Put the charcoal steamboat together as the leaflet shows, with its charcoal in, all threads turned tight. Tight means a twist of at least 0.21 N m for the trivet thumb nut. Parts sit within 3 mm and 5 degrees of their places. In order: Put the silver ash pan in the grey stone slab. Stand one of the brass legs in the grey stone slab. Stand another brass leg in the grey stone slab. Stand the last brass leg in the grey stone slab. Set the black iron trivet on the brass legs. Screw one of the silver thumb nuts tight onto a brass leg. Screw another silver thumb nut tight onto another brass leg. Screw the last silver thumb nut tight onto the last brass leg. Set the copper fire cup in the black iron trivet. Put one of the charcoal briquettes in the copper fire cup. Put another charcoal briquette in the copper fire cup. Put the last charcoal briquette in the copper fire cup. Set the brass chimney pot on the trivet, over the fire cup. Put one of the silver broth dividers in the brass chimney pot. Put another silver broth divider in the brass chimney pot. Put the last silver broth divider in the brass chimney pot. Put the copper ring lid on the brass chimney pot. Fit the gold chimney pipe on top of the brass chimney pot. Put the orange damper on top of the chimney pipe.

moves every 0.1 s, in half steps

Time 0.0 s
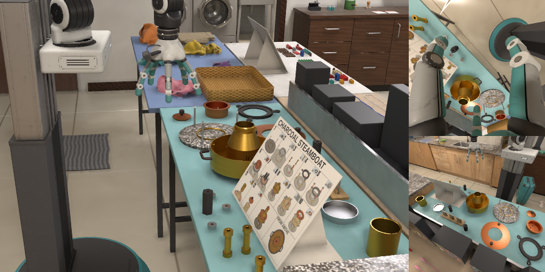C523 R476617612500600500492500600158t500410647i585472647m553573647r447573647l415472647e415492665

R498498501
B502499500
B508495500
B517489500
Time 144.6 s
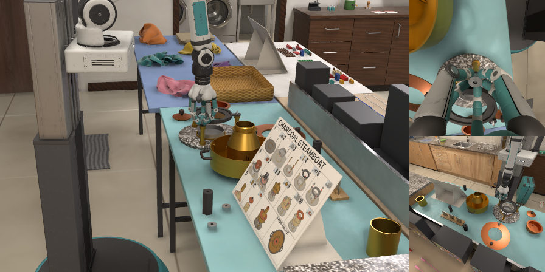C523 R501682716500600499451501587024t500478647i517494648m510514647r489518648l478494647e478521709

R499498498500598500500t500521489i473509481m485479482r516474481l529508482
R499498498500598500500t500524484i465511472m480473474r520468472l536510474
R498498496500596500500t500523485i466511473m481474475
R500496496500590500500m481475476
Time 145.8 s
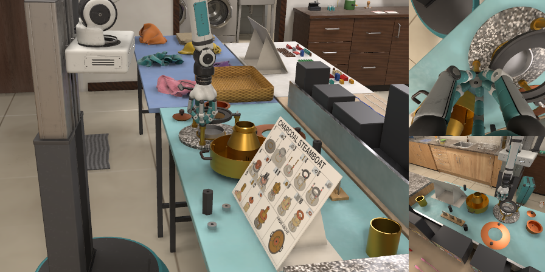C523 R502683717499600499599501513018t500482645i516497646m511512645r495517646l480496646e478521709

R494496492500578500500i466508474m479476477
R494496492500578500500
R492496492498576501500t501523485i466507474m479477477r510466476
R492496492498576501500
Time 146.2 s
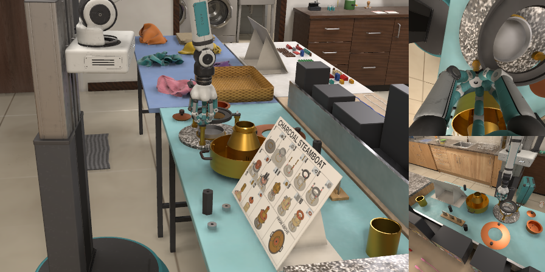C523 R502683717499600500591500458018t500482645i516497646m510512645r495517646l480495646e478521709

R492496492500578500500
R491496493500578500500
R491496493501576502500
R491496493499576503500
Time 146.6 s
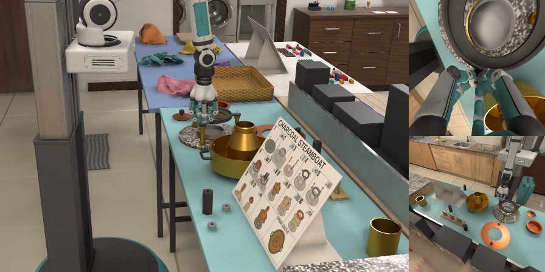C523 R502683717499600500554501416018t500482646i515497646m510512645r495517646l480495646e478521708

R489496494498576501500t501523485m479478478r509466476l535508474
R490496496498576501500
R490496496500578500500
R490496496501578502500t501523485i466507474r508465476l535507475
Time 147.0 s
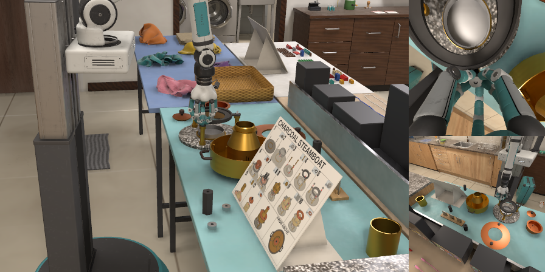C523 R502683716500600500501500400018t500482646i515496646m511512645r495517646l480496646e478521708

R490496496501578502500t501524485m478479479l535506474
R490496498498578501500t501524485m478480479r506465477l536505474
R490496498498578501500t502524484i467510473l537504473
R491496499499578503500t502525484i467511474m476483480r503465477l537502473
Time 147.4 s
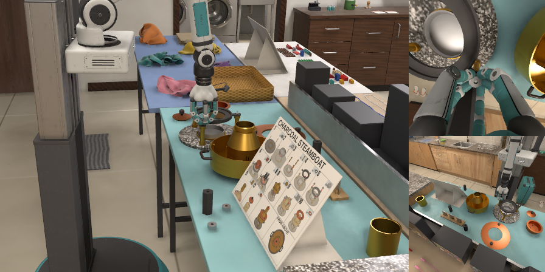C523 R502683716500600501448501415018t500481646i515493646m513509645r498517645l480498646e478521708

R491496499501574502500t502525484i468513474r502464478l537500474
R493494499500548500500t502526482i470515475m475486481r500463478l538495474
Rt502525483i473518477m476489483r498464479l540490474
Rt502526482i475520477m476491484l542487473
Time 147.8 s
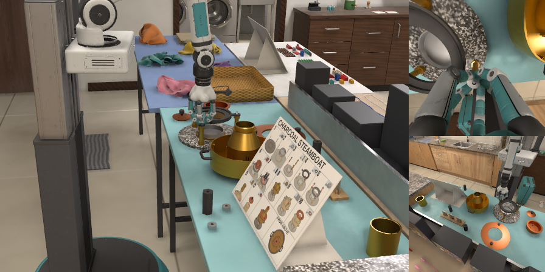C523 R501683716500600501422500437014t500482646i509489645m511505643r500516645l477503646e479521708

Rt502524484i476521477m476492484r496463479l542485473
R498494501500502500500t502524483i477522477m475493484r496463478l543483472
Rt502525482i477522477l543482471
Rt502526482i477522477m475493484l544481471
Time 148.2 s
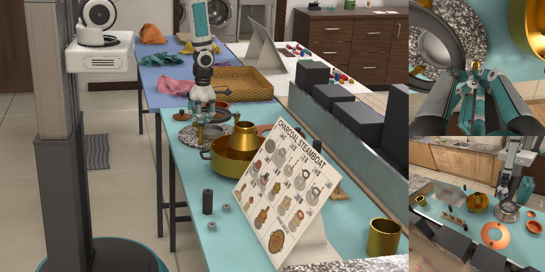C523 R501683716499600501422500438014t500483645i509492644m510506643r499516645l476503646e479521708

Rt502525483i477522478m475494485
Rt502524483m475494485
R500494500t502525483i478521478m475494485
Rt502525483
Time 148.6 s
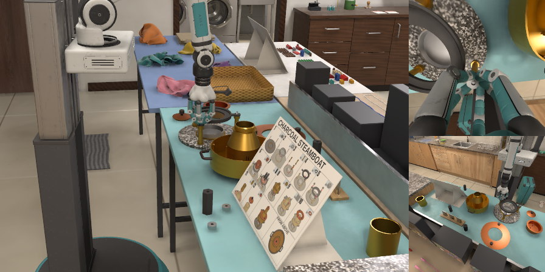C523 R501683716499600501422500438013t500483645i510494644m508507643r498515645l475503646e479521708

Rt502525483i478520479m475494485
Rt502525483i478520479
Rt501520487i481515483m480494488r503469480l543489474
R500494500t501508496i493506495m494497497r500487495l518495494
